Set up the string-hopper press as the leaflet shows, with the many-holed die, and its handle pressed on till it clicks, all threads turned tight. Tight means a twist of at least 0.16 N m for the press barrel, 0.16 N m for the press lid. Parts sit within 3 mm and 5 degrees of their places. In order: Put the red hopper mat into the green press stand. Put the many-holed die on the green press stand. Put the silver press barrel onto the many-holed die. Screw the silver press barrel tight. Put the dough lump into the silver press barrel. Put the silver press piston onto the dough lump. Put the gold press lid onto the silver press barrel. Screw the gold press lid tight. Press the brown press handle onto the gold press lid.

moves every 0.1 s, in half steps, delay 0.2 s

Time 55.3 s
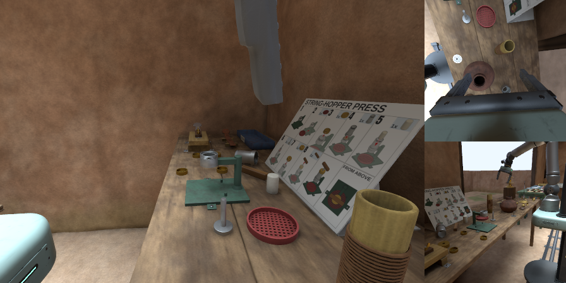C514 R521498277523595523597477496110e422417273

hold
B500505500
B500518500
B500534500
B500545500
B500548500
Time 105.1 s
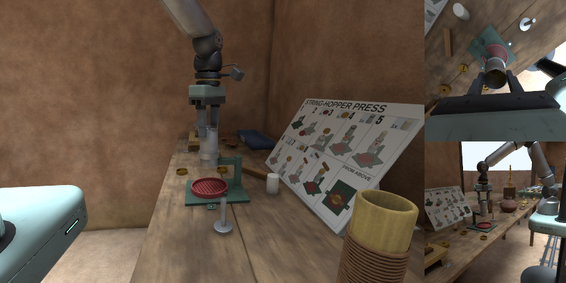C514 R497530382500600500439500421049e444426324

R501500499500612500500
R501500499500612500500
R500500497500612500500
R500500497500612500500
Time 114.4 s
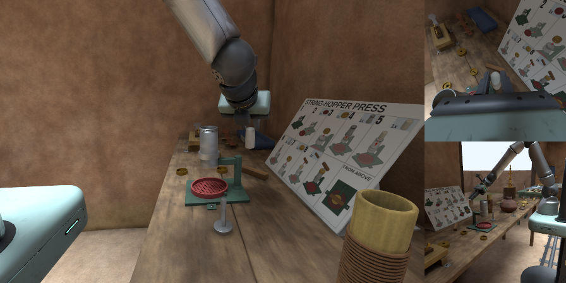C514 R525523383531562573592500461023e445425317

R418446504501488501500
R413468502500484500500
R432492502500484500500
R456506502500488500500
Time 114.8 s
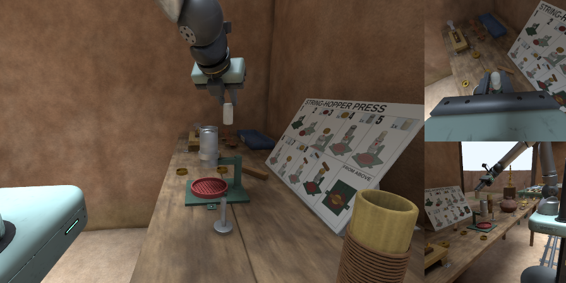C514 R508507384527561574594500466023e426418309

R480508502500492500500
hold
hold
hold
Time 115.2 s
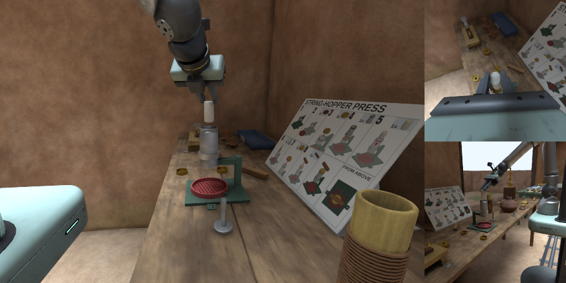C514 R497507384520561576597500475023e420417306

R500514500
R500528500
R500536500
R500538500
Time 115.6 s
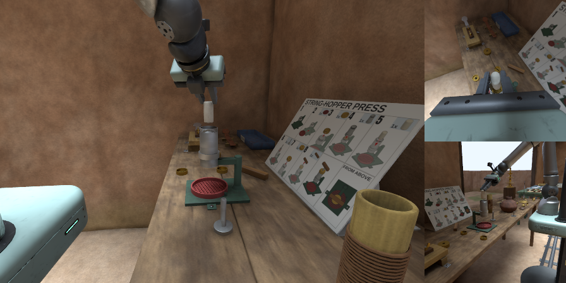C514 R498508384520561576597500475023e421417307

R501542499
R501542499
R500532500
R500522500
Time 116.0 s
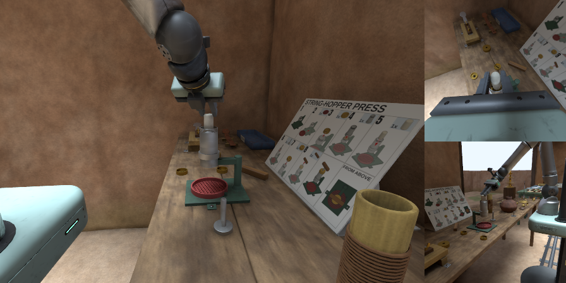C514 R498516384520561577597500475023e427418310

hold
R500502500
hold
hold
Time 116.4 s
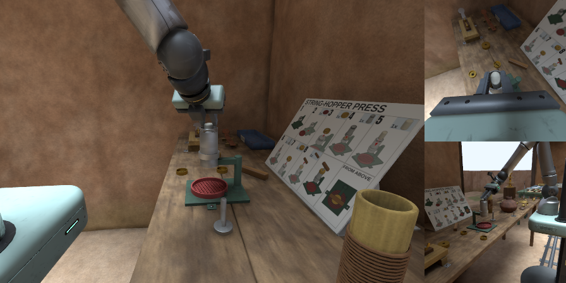C514 R498522384520561577597500475023e431420312

R500500500500500500522
hold
hold
hold
hold
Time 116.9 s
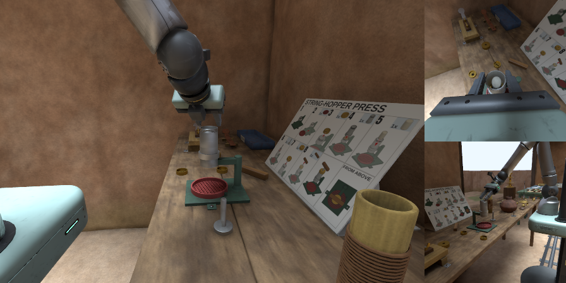C514 R498522384520561577597500475045e431420312

hold
hold
hold
hold
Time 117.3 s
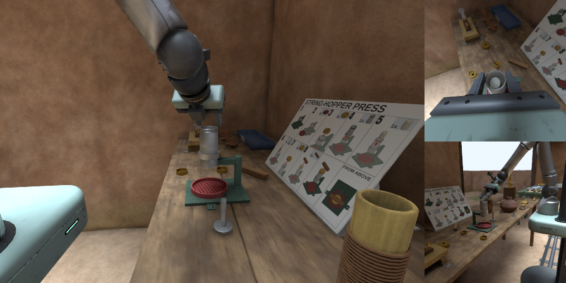C514 R498522384520561577597500475045e431420312

hold
hold
hold
hold
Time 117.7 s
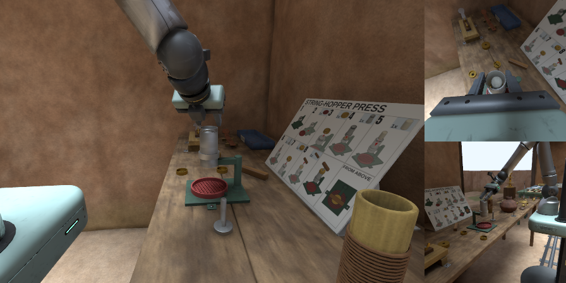C514 R498522384520561577597500475045e431420312

hold
hold
hold
R500498497
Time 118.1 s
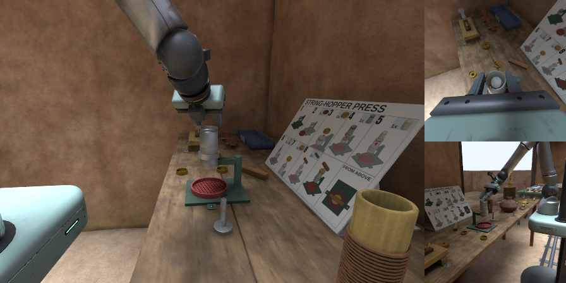C514 R498522384520561577597500475045e431420312

R502488485499500501500
R506482468499498501503
R511498440497492500500
R515524414496488501500
R517546407496488501500
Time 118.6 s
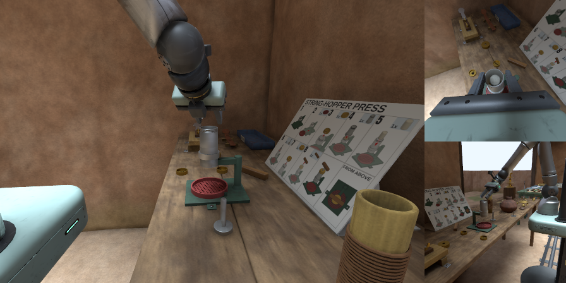C514 R498519380519562576597500476048e429419310

R515560412496490501500
R513568416496492501500e565522507
R510572418496492501500
R509576423496492501500
